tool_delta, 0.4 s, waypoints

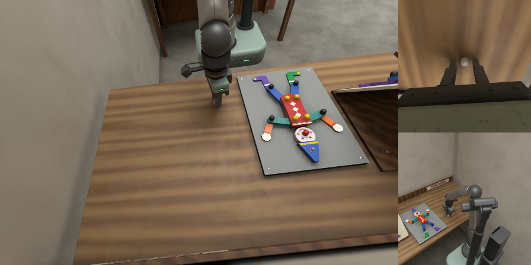R 16 494 421, 0 100 0, -23 0 97, 32. Camera 517, -8 86 51, 100 9 0

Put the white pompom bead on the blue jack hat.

R500500508500500500500
